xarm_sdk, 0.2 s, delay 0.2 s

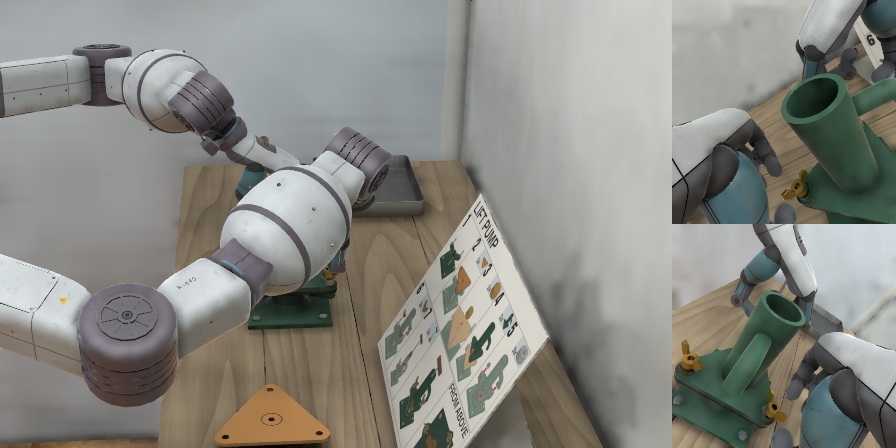R 817 35 121, 1 3 -100, 2 100 3, 22, tips 24 28 134, 25 87 135, 8 54 93. L 730 180 119, 1 1 -100, -99 -13 -2, 21, tips 24 -29 133, 25 -86 135, 8 -54 93. Base. Camera 671 -1567 944, 8 90 -43, 100 -9 1
right.set_servo_cartesian([817.2, 35.5, 121.4, 178.0, 0.3, 178.6])
right.set_gripper_position(155)
right.move_thumb(24.0, 28.4, 133.6)
right.move_index(25.1, 87.0, 135.4)
right.move_middle(8.5, 54.0, 92.5)
left.set_servo_cartesian([729.7, 180.5, 119.1, -179.1, 0.5, -82.7])
left.set_gripper_position(149)
left.move_thumb(23.9, -28.9, 133.4)
left.move_index(25.3, -85.7, 134.9)
left.move_middle(8.4, -54.5, 93.1)
base.move(0.0, 0.0, 0.0)

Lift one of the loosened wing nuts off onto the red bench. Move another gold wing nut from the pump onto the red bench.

right.set_servo_cartesian([812.3, 58.7, 99.8, 178.0, 0.3, 178.1])
right.set_gripper_position(134)
right.move_thumb(24.2, 28.6, 133.3)
right.move_index(25.6, 83.5, 135.7)
right.move_middle(8.5, 54.0, 93.5)
left.set_servo_cartesian([747.2, 173.9, 97.7, -178.3, 0.3, -81.1])
left.set_gripper_position(122)
left.move_thumb(24.0, -30.5, 133.3)
left.move_index(25.6, -82.9, 135.0)
left.move_middle(8.4, -53.5, 93.0)
base.move(0.1, 0.1, 0.0)
